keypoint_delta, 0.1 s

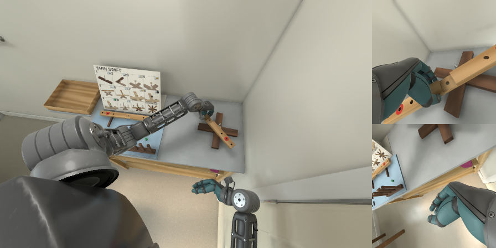R 41 706 49, -94 33 -12, 22 80 55, 10, tips 15 34 125, 21 59 125, 4 59 125, -12 60 122. L 122 752 454, 1 100 -4, -81 -2 -58, 28, tips 15 -26 124, 24 -69 125, 7 -69 124, -10 -43 56. Base. Head 61 62. Camera 878, 0 88 47, 100 0 0

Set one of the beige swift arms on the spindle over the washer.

R500500500t500500499i500500500m500500500r500500500 L550494501513501511492499489t505461483i497523492m499518493r500500500 B500500500 E500500
